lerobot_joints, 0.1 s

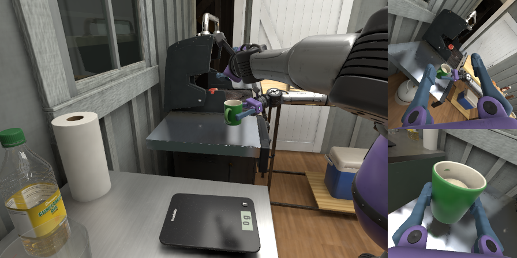R joints 71 3 -75 50 -47 33 -73, 657 148 94, 25 94 -24, 97 -25 3, 77. L joints 25 115 -18 128 41 0 128, 488 339 340, 88 -45 -12, -16 -55 82, 76. Torso joints 240. Camera -59 832 436, 77 -51 -39, -56 -83 -2
{"right_j1.pos": 70.9, "right_j2.pos": 3.0, "right_j3.pos": -74.7, "right_j4.pos": 49.5, "right_j5.pos": -46.6, "right_j6.pos": 32.7, "right_j7.pos": -73.4, "right_grip.pos": 77, "left_j1.pos": 25.0, "left_j2.pos": 115.2, "left_j3.pos": -18.2, "left_j4.pos": 127.9, "left_j5.pos": 41.3, "left_j6.pos": -0.1, "left_j7.pos": 128.0, "left_grip.pos": 76, "t1.pos": 239.7}

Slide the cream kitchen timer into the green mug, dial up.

{"right_j1.pos": 65.9, "right_j2.pos": 0.6, "right_j3.pos": -69.5, "right_j4.pos": 44.2, "right_j5.pos": -44.4, "right_j6.pos": 35.0, "right_j7.pos": -81.2, "right_grip.pos": 67, "left_j1.pos": 25.3, "left_j2.pos": 115.2, "left_j3.pos": -18.4, "left_j4.pos": 128.0, "left_j5.pos": 41.3, "left_j6.pos": -0.1, "left_j7.pos": 128.0, "left_grip.pos": 76, "t1.pos": 239.9}
